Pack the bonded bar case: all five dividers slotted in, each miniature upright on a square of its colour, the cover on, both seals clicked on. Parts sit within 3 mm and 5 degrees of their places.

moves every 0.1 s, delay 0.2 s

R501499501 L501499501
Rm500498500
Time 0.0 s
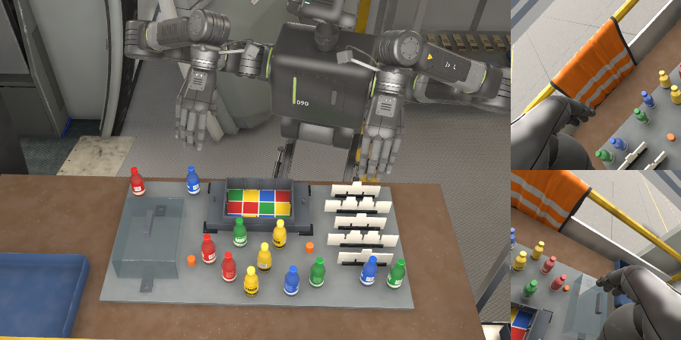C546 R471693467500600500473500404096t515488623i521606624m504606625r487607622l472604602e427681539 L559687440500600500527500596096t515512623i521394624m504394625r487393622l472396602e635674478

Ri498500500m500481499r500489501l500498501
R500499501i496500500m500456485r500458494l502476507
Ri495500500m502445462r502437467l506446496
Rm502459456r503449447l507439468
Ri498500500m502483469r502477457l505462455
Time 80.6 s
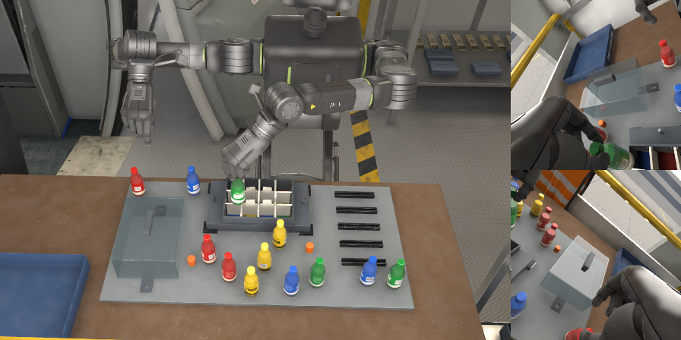C546 R432717487500600494497494400020t515523625i515571625m506544575r490540566l478539560e405713573 L488720461496600497588505547003t516468624i516444626m506456564r491459557l479460552e587682496

L497509539e502490505
L498512524r500498499l500499500e498496502
L500511510e499499501
Le498501500
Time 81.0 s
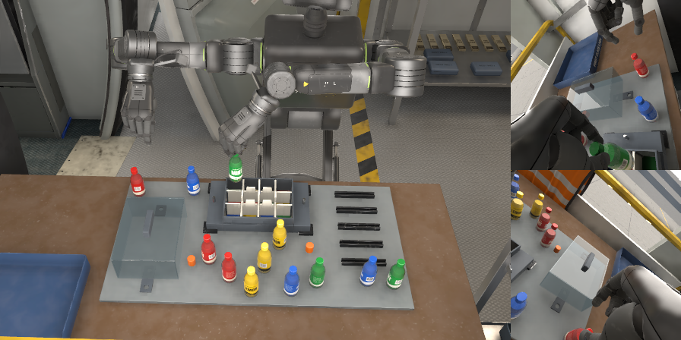C546 R432717487500600494497494400020t515523625i515571625m506544575r490540566l478539560e405713573 L486722478496600497588505547004t516468624i516444626m506455563r490458556l478459551e589678498

hold
hold
hold
L499509502500500499500
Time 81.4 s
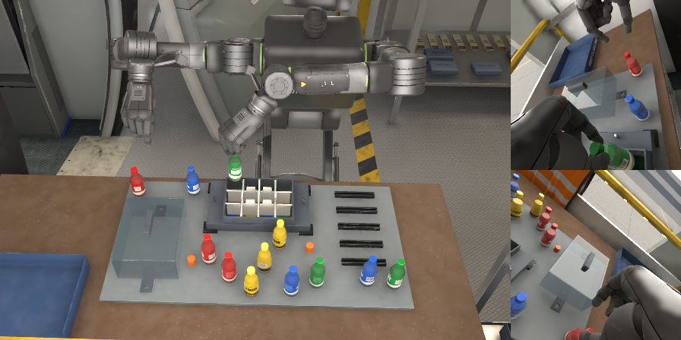C546 R433717487500600494497495400020t515523625i515571625m506544575r490540566l478539560e405714572 L485725479496600497588505547004t516468624i516444626m506455563r490457556l478458551e589678498

L498521502500500498500e494514494
L498536502e494527488
L500541501e497537484
L501536501e499532488
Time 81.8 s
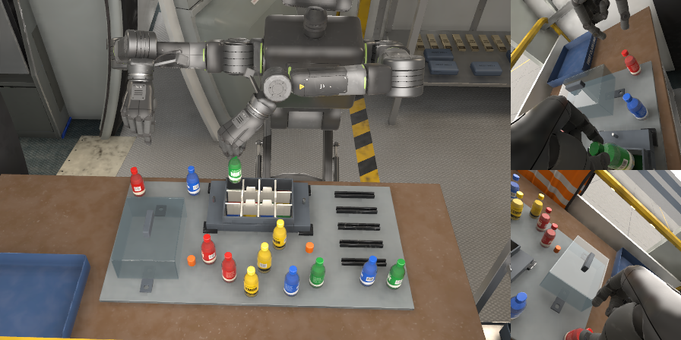C546 R433717487500600494497494400020t515523625i515571625m506544575r490540566l478539560e405713573 L485730480498600497588503547004t516468624i516444626m506455563r490457556l478458551e587683496

L502523501e499517494
L501510501e498504499
Le498501500
L501499501
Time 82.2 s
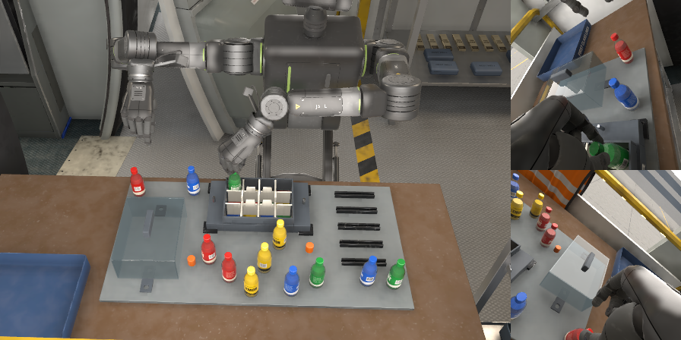C546 R433717487500600495497495400020t515523625i515571625m506544575r490540566l478539560e405714573 L485743480498600498588503547004t516468624i516444626m506455563r490457556l478458551e587691493

hold
hold
hold
L501499501500501500500t500489497i502510496
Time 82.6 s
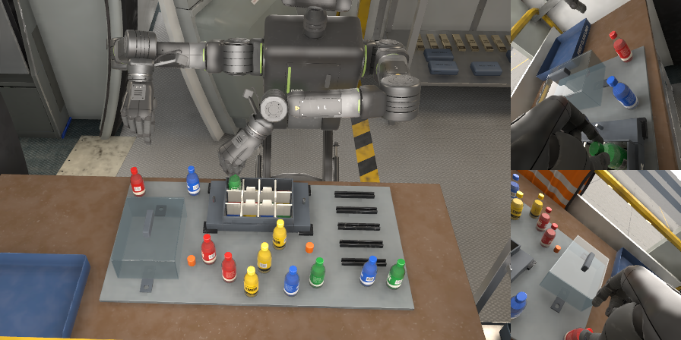C546 R432717487500600494497494400020t515523625i515571625m506544575r490540566l478539560e405714572 L485743480498600497588503547004t516468624i516444626m506455563r490457556l478458551e587692493

Lt500496499i501503499
Lt500501500i500499500
L501498501500499500500t500502500
L501497501t500502500i499499500
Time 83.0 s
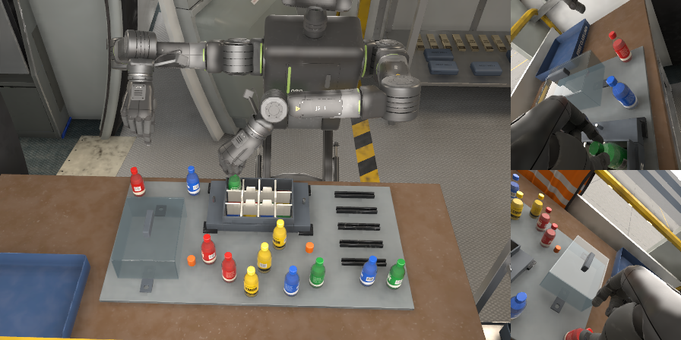C546 R433717487500600494497494400020t515523625i515571625m506544575r490540566l478539560e405714572 L485743480498600498589503546005t515469624i516442626m506455563r490457556l478458551e587692493

L501495501t500502500i499498500
L502489500500499500500t500505500i499493500m500500502r500501501l500501501
L503482497500497501500t500508500i499488500r500501502
L508478483500494501500t500506500m500501507r500502506l501502505
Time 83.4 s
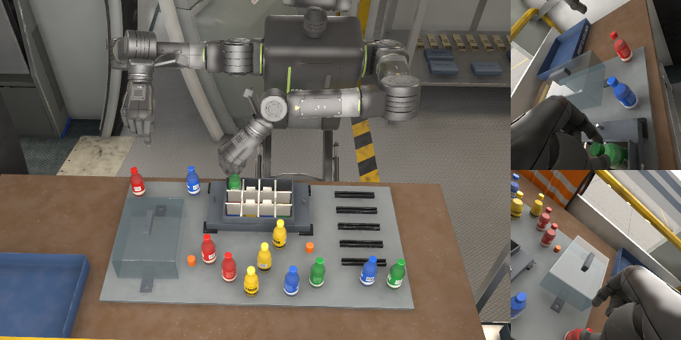C546 R432717487500600494497494400020t515523625i515571625m506544575r490540566l478539560e405714572 L485742480498600498588503547010t515472624i515440626m506455563r490457556l478458551e587691493

L513480467500490501500t500502500m500501504r500501504l501501503
L518488452500487500500m500501507r500502506l501501503
L520495446499486500500m500500505r500501505l501502503e504502499
L522501443499486501500m500500505e502504498
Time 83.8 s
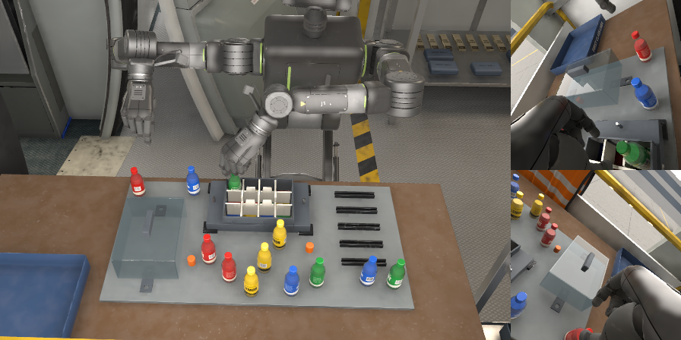C546 R433717487500600494497494400020t515523625i515571625m506544575r490540566l478539560e405714572 L489735468497600498582504557020t515477624i515429626m507457569r490459561l478460555e589690493

L522502443499486501500l500500502e500506498
L522503443500486501500r500500501e495510497
L521503445500486501500l500499501
L520503445499486501500l500500502e488517497
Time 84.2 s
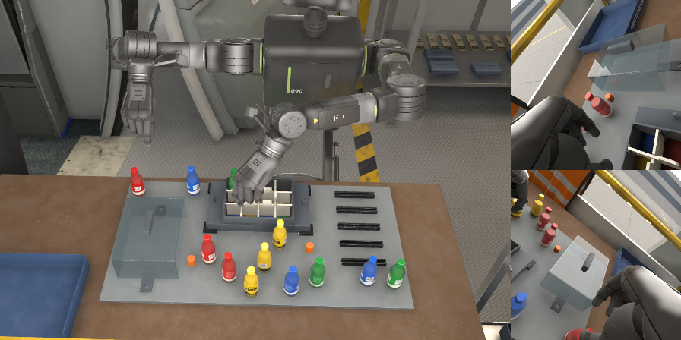C546 R433717487500600495497495400020t515523625i515571625m506544575r490540566l478539560e405714573 L497736445497600497569504572019t515477624i515429626m507457574r490460565l479461558e590692492

L519503448499486500500e482519498
L515503460499489500500e482514499
L511501473499493500500
L506500488
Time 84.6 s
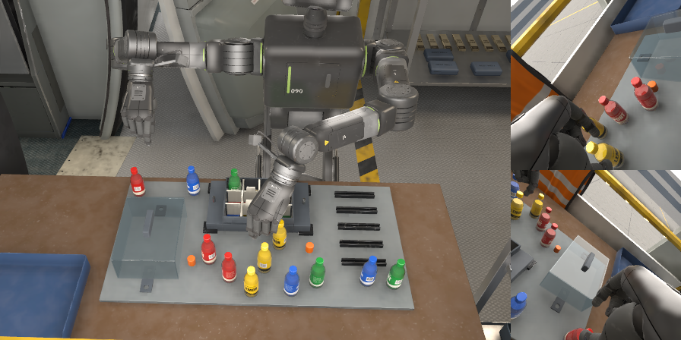C546 R432717487500600495497495400020t515523625i515571625m506544575r490540566l478539560e405713573 L504738424497600496554505584019t515477624i515429626m507457574r490460566l478461560e584698491

L503498496499499500500
hold
hold
hold
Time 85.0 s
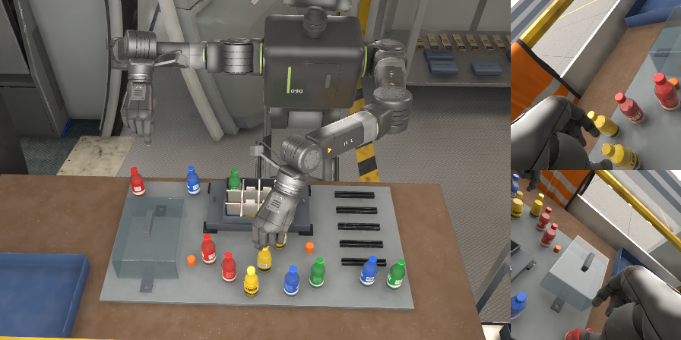C546 R433717487500600494497494400020t515523625i515571625m506544575r490540566l478539560e405714573 L505738421497600496553505585019t515477624i515429626m507457574r490460566l478461560e583699491

L501499502
L501500502
L500505501
L499512500
L500516500
